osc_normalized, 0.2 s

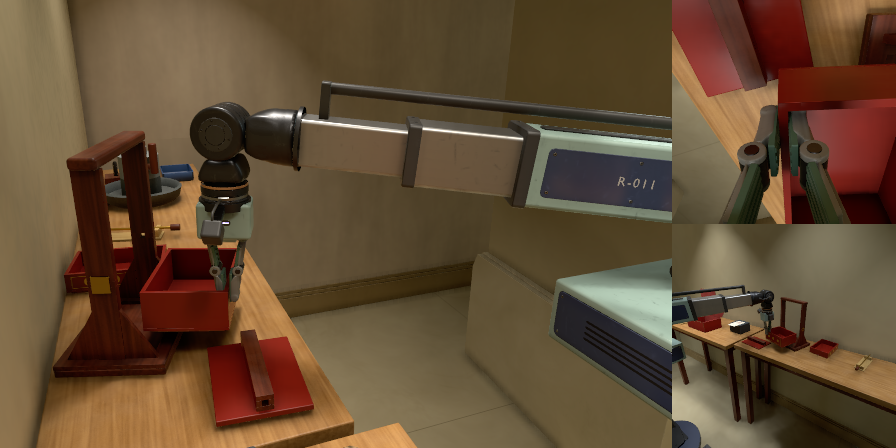R 343 632 103, 1 3 -100, 29 96 3, 5. Camera -361 736 440, 88 -34 -32, -36 -93 1

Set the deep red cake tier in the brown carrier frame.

[0.055, 0.175, -0.033, 0.000, 0.000, 0.000, 1.00]
